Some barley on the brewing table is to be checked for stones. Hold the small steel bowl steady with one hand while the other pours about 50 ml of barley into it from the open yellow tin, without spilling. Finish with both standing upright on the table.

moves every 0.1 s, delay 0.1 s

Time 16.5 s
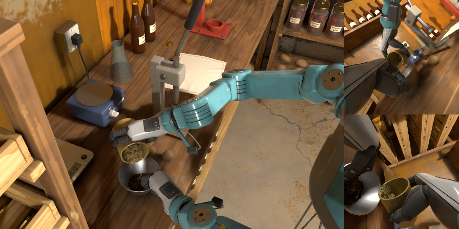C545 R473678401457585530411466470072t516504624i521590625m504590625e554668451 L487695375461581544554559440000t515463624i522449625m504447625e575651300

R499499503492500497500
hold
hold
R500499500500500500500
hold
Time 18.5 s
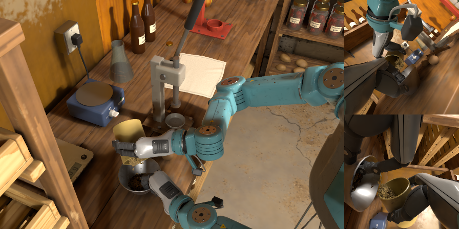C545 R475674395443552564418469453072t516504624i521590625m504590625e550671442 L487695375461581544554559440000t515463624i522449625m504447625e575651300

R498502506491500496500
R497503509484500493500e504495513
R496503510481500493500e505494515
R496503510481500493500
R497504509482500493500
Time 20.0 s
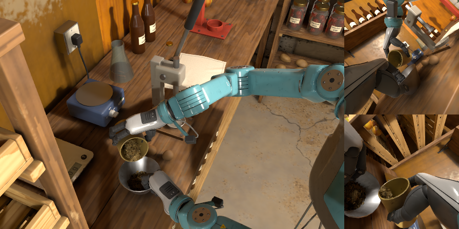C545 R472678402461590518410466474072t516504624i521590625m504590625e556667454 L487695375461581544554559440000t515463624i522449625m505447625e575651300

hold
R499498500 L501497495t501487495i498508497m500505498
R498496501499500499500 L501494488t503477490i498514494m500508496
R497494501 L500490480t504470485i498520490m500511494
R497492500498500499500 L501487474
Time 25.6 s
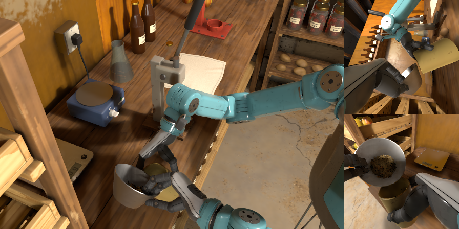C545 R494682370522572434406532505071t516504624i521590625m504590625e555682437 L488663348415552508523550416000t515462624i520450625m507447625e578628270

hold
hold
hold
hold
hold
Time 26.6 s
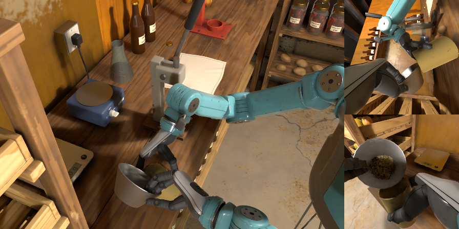C545 R494682370522572434406532505071t516504624i521590625m504590625e555682437 L489662348412548504522546414000t514462623i520451625m509448625e578626271

L502498502494499506500
L502499502495499505500t507471486m499514492
L502499502496500504500
L502499501497500503500m500513493
L501499501498500502500
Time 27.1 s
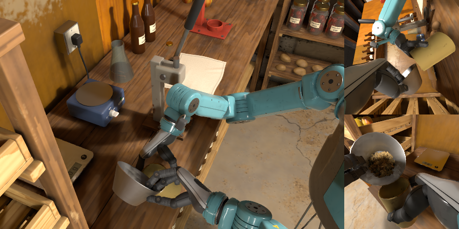C545 R494682370522572434406532505071t516504624i521590625m504590625e555682437 L489661349408540498519539410000t514462623i520450625m504448625e578624273

Lm502510494
Li499519491m503508496
hold
Lm501511494
hold
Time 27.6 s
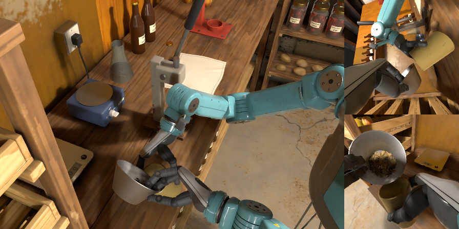C545 R494682370522572434406532505071t516504624i521590625m504590625e555682437 L490660349408538497518537409000t516462623i520449625m504448625e577624273

hold
hold
hold
hold
hold
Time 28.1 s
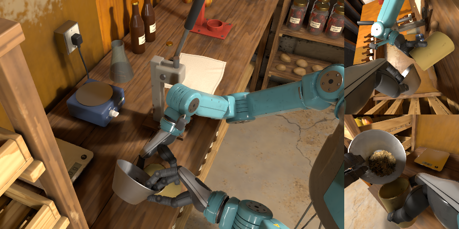C545 R494682370522572434406532505071t516504624i521590625m504590625e555682437 L490660349408538497518537409000t516462623i520449625m503448625e577624273

L501501500498500503500
L502502501496500505500
L503503503495500506500t504471486i499520490
L503502503495500506500e499497505
L503502503494500506500
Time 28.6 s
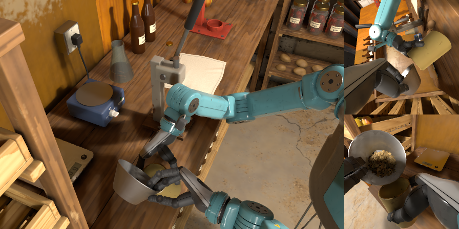C545 R494682370522572434406532505071t516504624i521590625m504590625e555682437 L490661350406533496516534407000t516462623i520449625m503448625e577625273

L503501503494500506500i498519491
L503501503495500505500
L502499501496500505500
L502499501496500504500
L502499502497500503500
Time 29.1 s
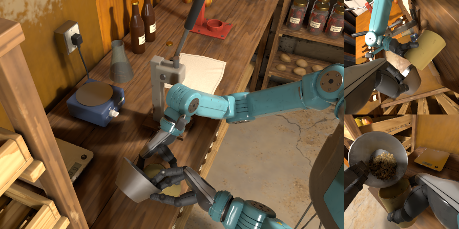C545 R494682370522572434406532505071t516504624i521590625m504590625e555682437 L491661351403523493513527405000t516462623i521450625m503448625e577623276

hold
L500499500500500501500
hold
hold
hold
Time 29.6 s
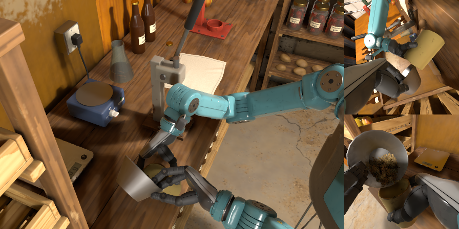C545 R494682370522572434406532505071t516504624i521590625m504590625e555682437 L492661351402520493512524404000t516462623i521450625m503448625e577623276

Lt503471487m502512493
hold
hold
hold
hold
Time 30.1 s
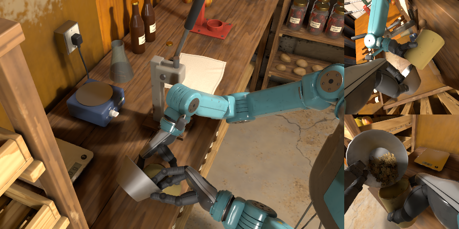C545 R494682370522572434406532505071t516504624i521590625m504590625e555682437 L492661351402520492513525404000t515463624i521450625m502448625e577623276

hold
hold
L501499501499500502500
L502499502498500503500e500503499
L502499502497500503500e500507497
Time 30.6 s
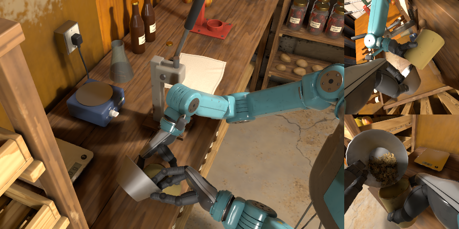C545 R494682370522572434406532505071t516504624i521590625m504590625e555682437 L492661351402519492512524404000t515463624i521450625m502449625e577623276

L502499501497500503500
L501499500498500503500
hold
Lt503470485i498518491
hold
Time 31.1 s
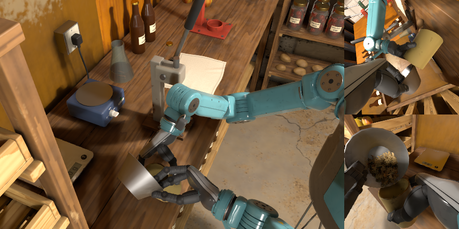C545 R494682370522572434406532505071t516504624i521590625m504590625e555682437 L492660352401515492511521403000t515462624i521450625m502448625e576625276

hold
L501500501499500502500
L502500501498500503500
L502499502497500504500
L501499501497500503500
hold
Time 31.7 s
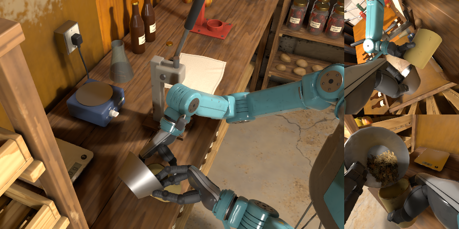C545 R494682370522572434406532505071t516504624i521590625m504590625e555682437 L493660352401510491510518402000t515462624i521450625m502448625e576626276

hold
hold
L502499501498500503500
L503499502497500505500t502471486m503513492e499507500
L502499502497500505500e499510499
Le500509497
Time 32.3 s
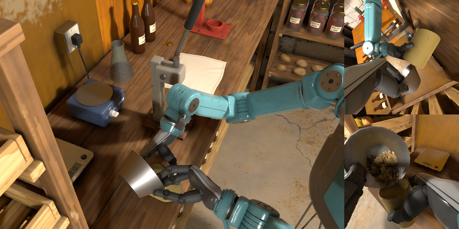C545 R494682370522572434406532505071t516504624i521590625m504590625e555682437 L493660352401506491510515402000t515462624i521450625m503448625e576626276

L498500498503500497500
L496501496508500490500
L495502495511500487500
L495502495512500487500
L496502496510500489500t505471486i498516492
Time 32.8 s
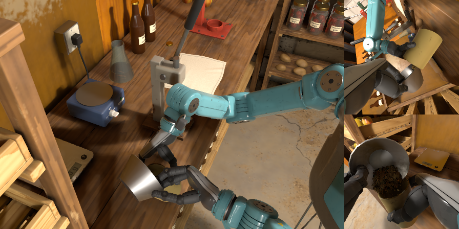C545 R494682370522572434406532505072t516504624i521590625m504590625e555682437 L492661351402516492512522403000t513462624i521451625m508448625e577629274

L497501497507500492500
hold
L500500500501500499500t505471486i497515493m497515491
hold
hold
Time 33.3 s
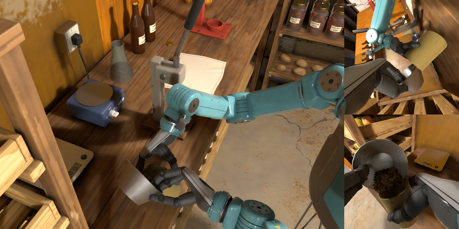C545 R494682370522572435406532505072t516504624i521590625m504590625e555682437 L491662350404529494515530406000t514462624i522451625m507447625e577629272

Lt507471486i498516492m501514492
hold
Li498518491m502513492
hold
hold
